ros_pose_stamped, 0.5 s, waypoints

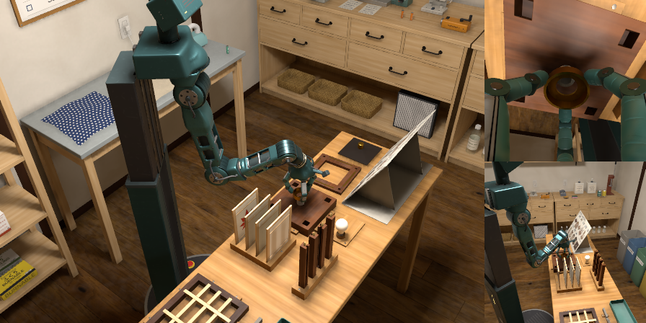R 436 10 95, 1 0 -100, -79 -62 0, 52, tips 0 -32 152, 31 18 152, -30 18 152. Base. Camera 342 -1400 1407, -6 77 -63, 100 4 -5
pose: {position: {x: 0.4363, y: 0.0105, z: 0.0946}, orientation: {x: 0.899, y: -0.438, z: 0.003, w: 0.001}}
gripper: {position: 0.0519}
thumb: {thumb_x: 0.0000, thumb_y: -0.0324, thumb_z: 0.1519}
index: {index_x: 0.0305, index_y: 0.0176, index_z: 0.1518}
middle: {middle_x: -0.0304, middle_y: 0.0175, middle_z: 0.1517}
base: {forward: 0.0000, left: 0.0000, turn_left: 0.000}

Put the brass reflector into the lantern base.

pose: {position: {x: 0.4355, y: 0.0107, z: 0.0855}, orientation: {x: 0.899, y: -0.437, z: -0.001, w: 0.000}}
gripper: {position: 0.0369}
thumb: {thumb_x: 0.0000, thumb_y: -0.0179, thumb_z: 0.1470}
index: {index_x: 0.0111, index_y: 0.0070, index_z: 0.1443}
middle: {middle_x: -0.0113, middle_y: 0.0071, middle_z: 0.1443}
